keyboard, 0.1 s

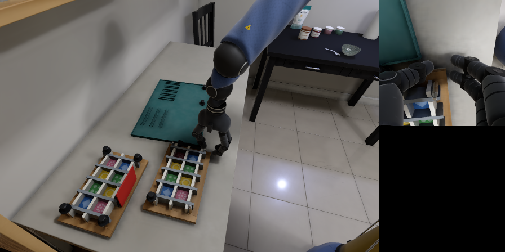R 96 587 492, 0 100 -1, 91 -1 -41, 28, tips 0 -26 177, 15 24 178, -15 24 178. Base. Camera 623, 2 70 71, 100 -3 0

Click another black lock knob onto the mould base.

> a1 f5 s1 x1
